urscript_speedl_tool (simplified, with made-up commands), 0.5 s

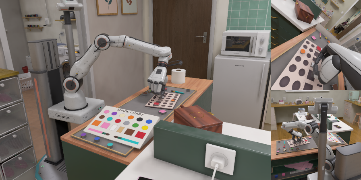R 146 512 1328, 1 100 0, -45 0 -89, 0, tips 25 55 153, 27 77 155, 10 61 93, -14 58 84, -30 57 75. Base. Camera 535, -1 33 95, 100 4 0

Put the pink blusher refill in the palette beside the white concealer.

speedl(in_tool([0.029, 0.075, -0.012, 0.00, 0.00, -0.44]), a=5)
rq_move(214)
set_thumb([-0.001, -0.017, 0.001])
set_index([-0.003, 0.019, 0.002])
set_middle([-0.002, 0.005, 0.018])
set_ring([-0.001, 0.001, 0.014])
set_little([0.000, -0.002, 0.013])
set_base([0.000, 0.000, 0.000])
